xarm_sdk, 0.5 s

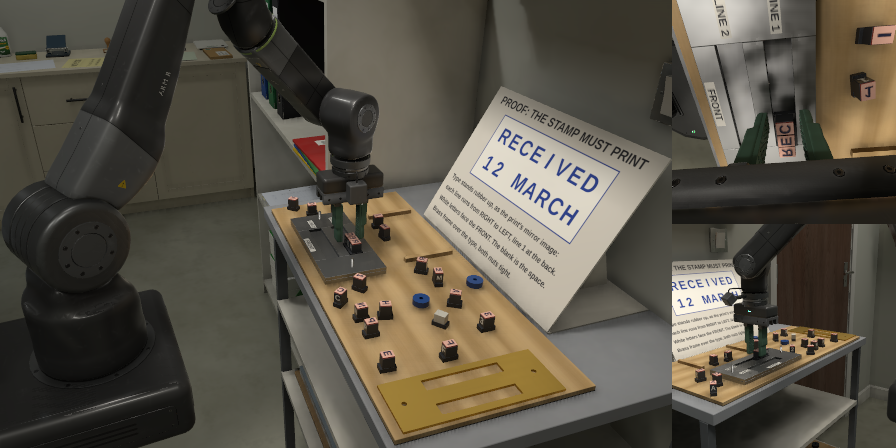R 514 122 48, -1 0 -100, 100 -10 -1, 30. Base. Camera 108 -727 554, 36 81 -46, 91 -41 0
arm.set_servo_cartesian([513.8, 122.0, 47.6, -179.6, 0.1, 84.4])
arm.set_gripper_position(235)
base.move(0.0, 0.0, 0.0)

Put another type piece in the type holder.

arm.set_servo_cartesian([521.6, 147.2, 70.6, -180.0, 0.3, 68.0])
